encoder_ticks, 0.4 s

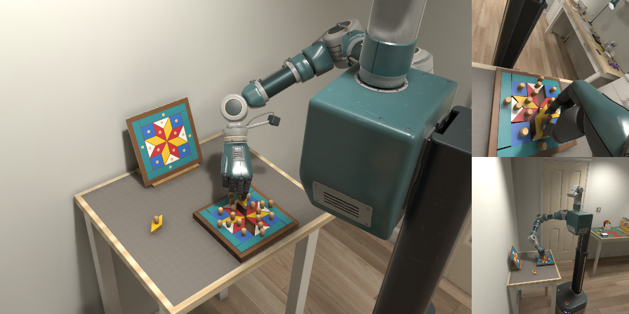R joints 72 49 -107 98 116 -61 -99, 377 -122 72, -2 2 -100, -68 73 2, 3, tips 15 32 124, 16 56 126, 6 45 64, -10 42 57, -22 41 52. Torso joints 818. Camera -163 673 923, 46 -65 -61, -80 -60 3
2867,2604,836,3163,3364,1350,924,3,15,32,124,16,56,126,6,45,64,-10,42,57,-22,41,52,818

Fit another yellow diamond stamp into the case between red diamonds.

2836,2586,831,3126,3364,1367,891,0,16,41,122,17,48,123,6,45,64,-10,42,57,-21,41,53,818
